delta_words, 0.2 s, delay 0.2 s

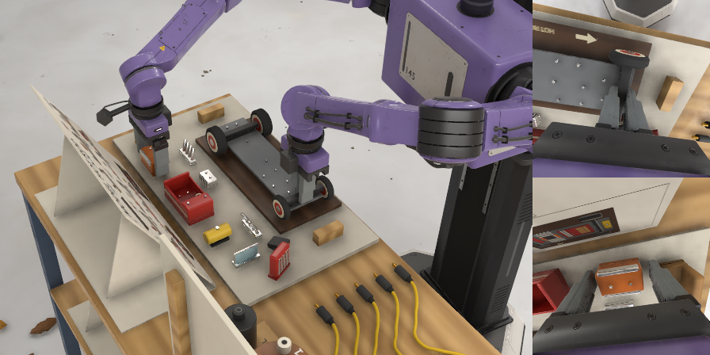R -236 1099 1294, 0 100 0, -52 0 85, 80. L 76 1068 1153, 0 100 0, 54 0 -84, 13. Base. Camera 1914, 0 67 75, 100 0 0

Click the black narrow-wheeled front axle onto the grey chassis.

R right 0 close 40 L up 2 tipright 1 open 15 B500500500
